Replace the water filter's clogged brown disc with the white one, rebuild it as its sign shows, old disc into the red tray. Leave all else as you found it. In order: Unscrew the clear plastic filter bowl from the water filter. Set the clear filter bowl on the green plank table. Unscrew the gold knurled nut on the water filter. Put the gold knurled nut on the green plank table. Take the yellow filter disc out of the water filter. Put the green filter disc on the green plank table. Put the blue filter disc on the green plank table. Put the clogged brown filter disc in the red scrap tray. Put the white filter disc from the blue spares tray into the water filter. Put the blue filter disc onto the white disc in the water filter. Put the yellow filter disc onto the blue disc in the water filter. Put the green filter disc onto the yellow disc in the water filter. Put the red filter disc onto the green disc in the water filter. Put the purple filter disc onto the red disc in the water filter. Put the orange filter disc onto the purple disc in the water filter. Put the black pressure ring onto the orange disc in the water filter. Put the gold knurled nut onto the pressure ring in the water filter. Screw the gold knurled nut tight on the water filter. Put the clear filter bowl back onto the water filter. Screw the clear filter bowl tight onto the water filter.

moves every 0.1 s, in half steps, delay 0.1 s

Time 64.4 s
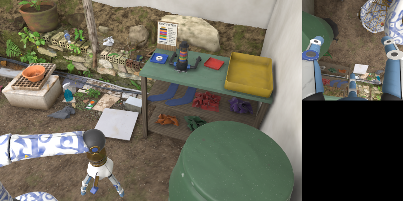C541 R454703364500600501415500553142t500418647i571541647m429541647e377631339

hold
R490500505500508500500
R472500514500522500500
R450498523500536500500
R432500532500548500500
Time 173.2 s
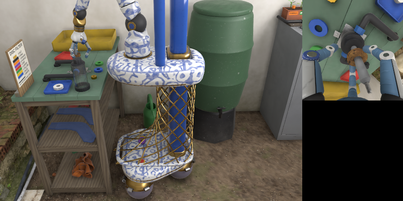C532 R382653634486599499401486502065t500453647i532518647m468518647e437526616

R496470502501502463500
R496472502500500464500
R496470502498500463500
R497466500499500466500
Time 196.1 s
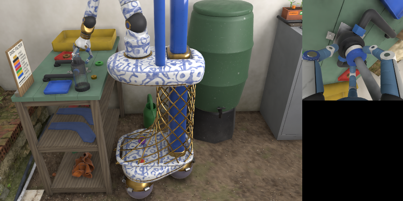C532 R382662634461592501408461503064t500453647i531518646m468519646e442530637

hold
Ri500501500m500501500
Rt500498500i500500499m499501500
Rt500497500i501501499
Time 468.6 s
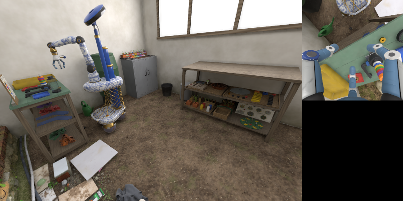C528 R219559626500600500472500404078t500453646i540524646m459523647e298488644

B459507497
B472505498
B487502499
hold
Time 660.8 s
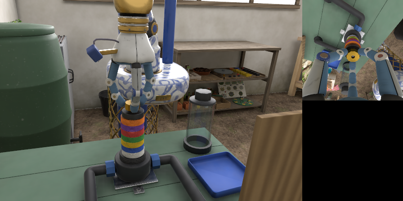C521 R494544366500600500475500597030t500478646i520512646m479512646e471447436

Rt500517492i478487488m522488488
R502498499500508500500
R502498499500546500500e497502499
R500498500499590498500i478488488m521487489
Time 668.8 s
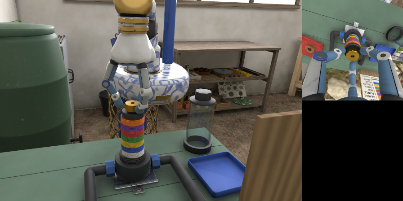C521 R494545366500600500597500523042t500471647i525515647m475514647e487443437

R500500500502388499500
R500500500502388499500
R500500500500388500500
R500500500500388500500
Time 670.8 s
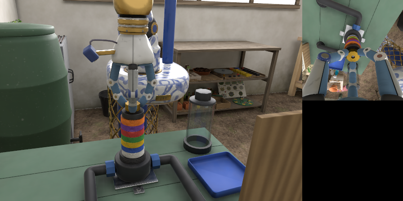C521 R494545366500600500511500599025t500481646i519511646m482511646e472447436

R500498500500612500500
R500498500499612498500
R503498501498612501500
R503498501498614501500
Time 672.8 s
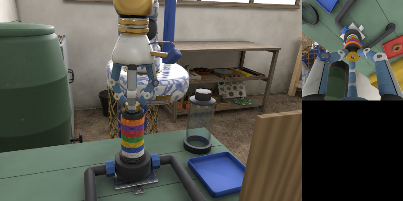C521 R494545366500600500406500466025t500480646i517511646m481510646e500443437

R500496500500612500500
R500498500500612500500
R500496500498614501500
R501496502498614501500
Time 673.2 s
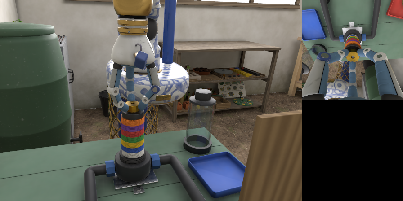C521 R494545366500600500412500548025t500480646i518511646m481510646e505444436

R501496502498614501500
R501496502500612500500
R501496502500608500500
R503496501500592500500
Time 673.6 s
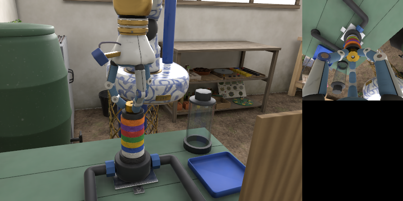C521 R494545366500600500477500597025t500480646i518511646m481511646e510445436

R504498502500576500500
R502498503500566500500e539514497
R504496502500546500500e547518497
hold
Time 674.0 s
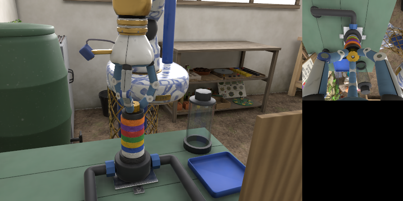C521 R494545366500600500525500597025t500480646i519510646m482511646e518448435

R504496502500504500500
hold
Rt500521489i473486483m526484483
Rt500510496i487493494m512492494
Rt500499500i500500501m500500501
Ri501501500m499501500
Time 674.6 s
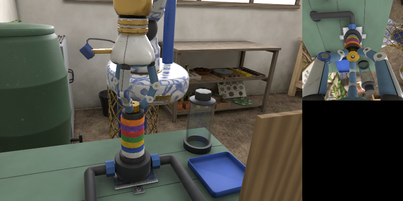C521 R494545366500600500528500596026t500479646i519510646m482511646e519448436

R503498501t500499500m499501500
Rt500499499i500501499m498501499
Rt500497499i501502499m496502500
Rt500494500i503503499m495503500
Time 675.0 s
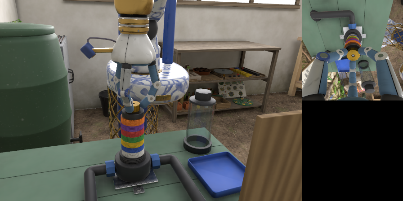C521 R494545366500600500527500596031t500477646i522512647m480512646e519448436

Ri504504499
Ri503502500m497502500
Ri501501500m498501500
hold
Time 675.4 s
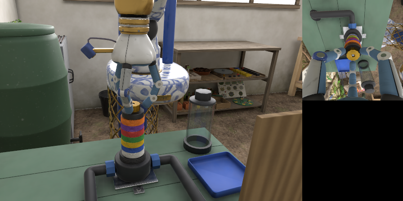C521 R494545366500600500527500596042t500471646i525515646m475515647e519448436

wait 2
R500500500500498500500
R500500500500466500500e509502499
R500500500500422500500
R500500500500396500500
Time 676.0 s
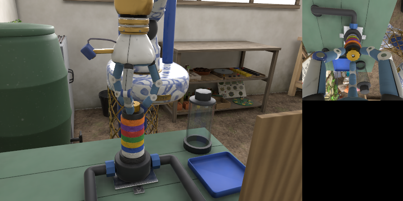C521 R495545366500600500499500600042t500471646i525515646m475515647e519448435

R497498499500388500500
R498498501500388500500
R500498500500388500500
R500498500502388499500
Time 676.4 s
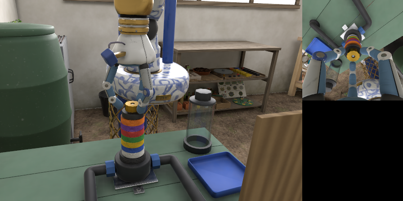C521 R494545366500600500425500566042t500471646i525515646m475515647e512445436

R500500500502388499500
R500500500500388500500
R500500500500388500500
R500500500500388500500
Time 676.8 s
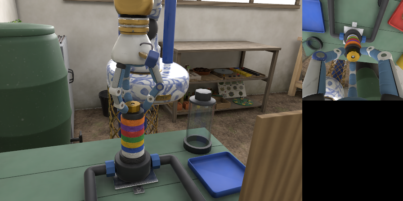C521 R494545366500600500401500487042t500471646i525515646m475515647e506444437

R500500500500388500500
R498498501502388499500
R497498499502388499500
R499500498500388500500
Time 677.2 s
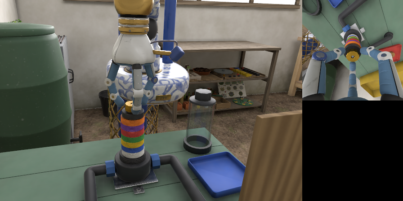C521 R494545366500600500444500417042t500471646i525515646m475515647e501443437

R500500500500388500500
R501500502501390502500
R500500500501390502500
R500500500502388499500
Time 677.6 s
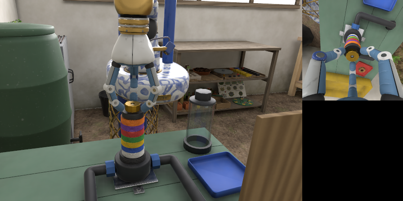C521 R494545366499600500524500403042t500471646i525515646m475515647e496442437

R500498500502388499500
R500500500500388500500
R500500500501388502500
R499500498501388502500
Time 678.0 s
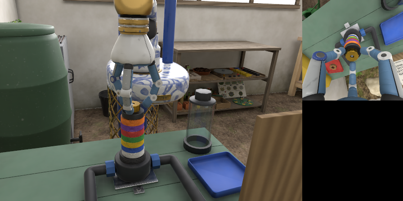C521 R494545366500600500589500454042t500471646i525515646m475515647e491442437

R499500498502388499500
R500500500502388499500
R500500500500388500500
R498500501501390502500
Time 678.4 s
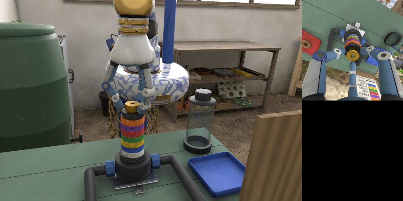C521 R494545366500600500593500536042t500471646i525515646m475515647e486443437

R498500501501390502500
R500500500502388499500
R501500502502388499500
R500500500500388500500
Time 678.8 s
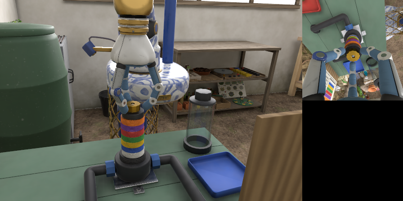C521 R494545366500600500535500594042t500471646i525515646m475515647e481444437

R500500500500390500500e460512498
R500498500500422500500e459514497
R497498499500468500500
R500500500500494500500
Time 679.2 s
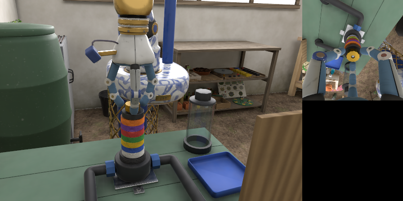C521 R494545366500600500480500598042t500471646i525515646m475515647e474446436

hold
Rt500501500m501499500
R500500500500496500500t500506500i495497500m506497500e490504500
R500500500500492500500t500511500i491494500m510494500e479510498
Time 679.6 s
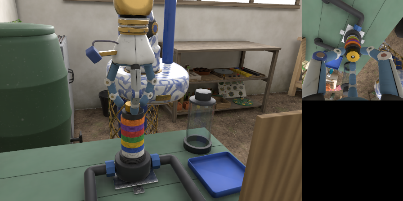C521 R494545366500600500478500598040t500473646i525514646m476514647e473447436

R500500500500492500500i491494500e481508496
Rt500505500i496498500m505497500
R500500500t500509496i489494494m513492493
R500500500500502500500t500521488i474485483m528484481
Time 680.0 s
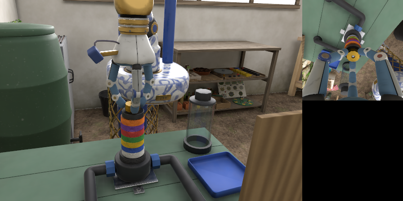C521 R494545366500600500475500597028t500479647i520511647m481511648e471447436

R500500500500534500500t500523486i471483480m530483478e494504499
R500500500500578500500t500523487m530483479
R498498501499604498500t500525485i468483477m531481476
R500498500497612499500t500528483i465481473m534479472
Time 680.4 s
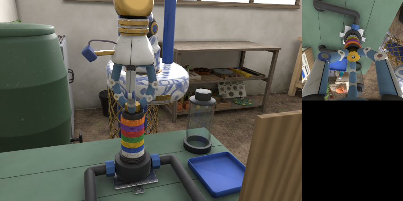C521 R494545366500600500523500597025t500481646i519510646m483511646e473447436

R500498500498612501500t500531480i461479468m538477467
R501496502500612500500t500534476i458478462m541475461
R501496502500612500500t500535476
R501496502498612501500
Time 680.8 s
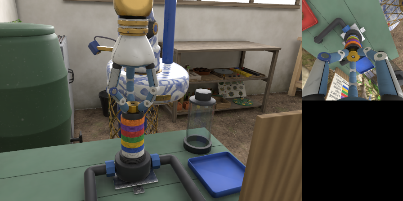C521 R494545366500600500588500548025t500481646i519510645m483511646e479445436

R503496501498612501500
R503496501497612499500
R503496501499612498500
R503496501499612498500
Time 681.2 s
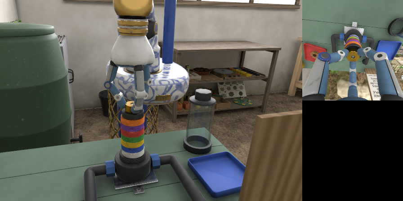C521 R494546366500600500594500466025t500481646i519510645m483511646e485443437

R504496499498610501500
R503496498498612501500
R503496498499612498500
R503496498499612498500
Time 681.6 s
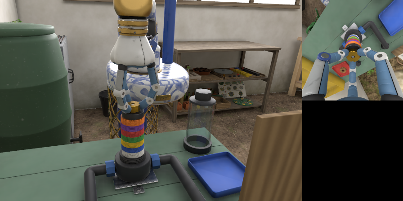C521 R494546366500600500537500407024t500481646i519510645m482510646e490443437

R503496498498610501500
R503496498498610501500
R502496496498612501500
R502496496497610499500
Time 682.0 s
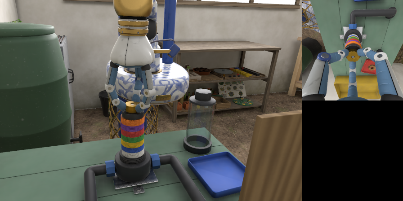C521 R494546366500600501456501410024t500481646i518510645m482510646e495443437

R502496496497612499500
R501496497498612501500
R501496497498612501500
R501496497498612501500
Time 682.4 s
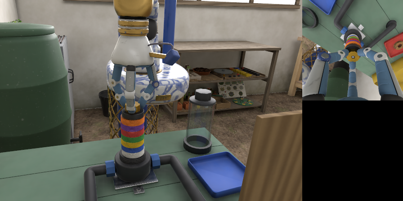C521 R494546366500600500404500473024t500481646i518511645m482510646e500443437

R501496497498612501500
R502496499498610501500
R500496500498610501500
R500496500500612500500
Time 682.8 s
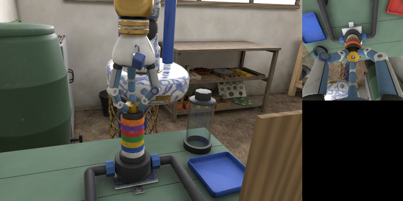C521 R494546366500600500415500553024t500481645i518511645m482511646e505444436

R500494500500598500500
R500494500498574501500
R501496502498558501500
R501494502500544500500
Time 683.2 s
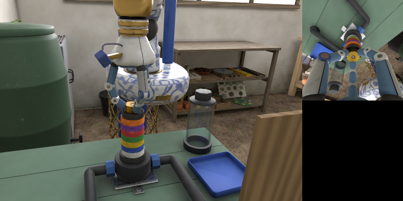C521 R494546366500600500461500592024t500481645i519511645m482511646e509445436

R501494502500528500500
hold
Rt500534476i457480463m540473461
hold
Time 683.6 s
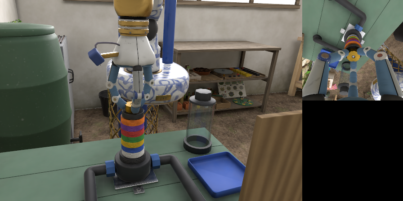C521 R494546366500600500472500596025t500481645i520509645m484512646e510445436

Rt500532479i460480468m537475466
R500496500500498500500t500516492i478491489m519487488
R500496500500496500500t500499500i499500500m500500501
R501496502500496500500i501500500m499500500
Rt500498500i501500500m499501500
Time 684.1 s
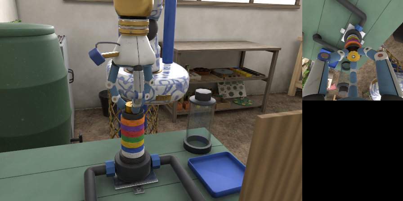C521 R494545366500600500470500595029t500479646i522510646m482513647e510445436

R500498500t500499499i501500499m499501499
R500498500500498500500t500497499i502501499m498502499
R501482502500486500500t500490500i507506499m490505499
R503462505500466500500t500486501i512509500m487505500
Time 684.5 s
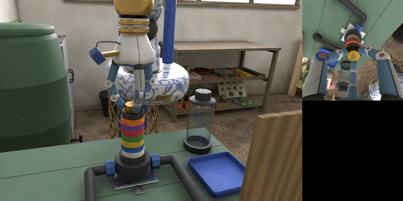C521 R495544366500600500466500594036t500475645i525512646m480515646e510444437

R516456513500436500500i508507501
R530462523500408500500
R548478535503392501500
R561492543503386501500t500499500i499500500
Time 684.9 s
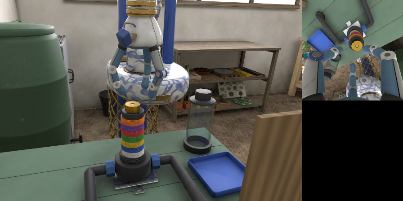C521 R501536370500600500417500555057t500464646i533519647m469519646e507439444

R566500547502388499500i499500500
R569502547502388499500
R569502547500388500500
R569504547500388500500
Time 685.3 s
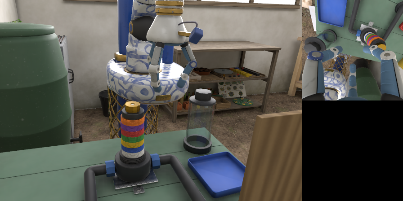C521 R516537381500600499403500474057t500464646i532519647m469519646e506435452

R567502548503388501500
R569502547503388501500
R569502547502388499500
R567502548502388499500
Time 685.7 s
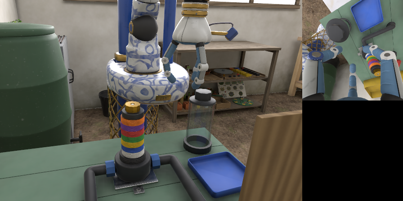C521 R531537391500600499456499410057t500463646i532519647m469519646e506433458

R560502544502400499500
R552502537502414499500
R534500520502446499500
R513500508500478500500
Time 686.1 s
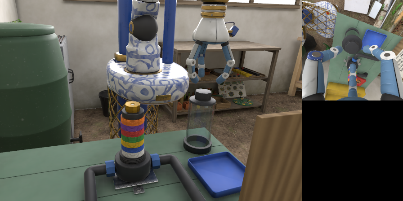C521 R542537399500600500516500401057t500463646i532519647m468519646e507433460

hold
hold
R494520499
R489542498
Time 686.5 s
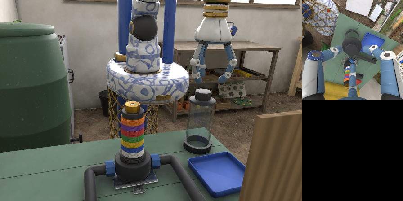C521 R542539399500600499518499402057t500463646i532519647m468519646e507433459

R492546498
R497540499
R500530500
R500522500
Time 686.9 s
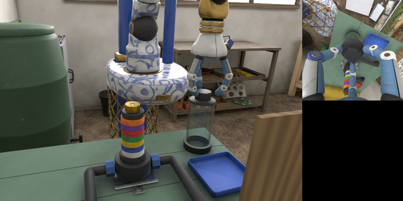C521 R541548399500600500518500402057t500463646i532519647m468519646e509435455

R500512500502500499500
hold
R500500500500500500500
hold
Rt500502500i498499500m501499500
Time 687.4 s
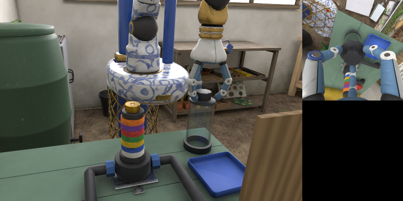C521 R541550399500600500518500402057t500463646i532519647m468519646e510435454

Rt500508500i493496500m506496500
Rt500511500i490494500m509494500
Rt500511500i490494500m510494500
Rt500501500i497498500m504498500
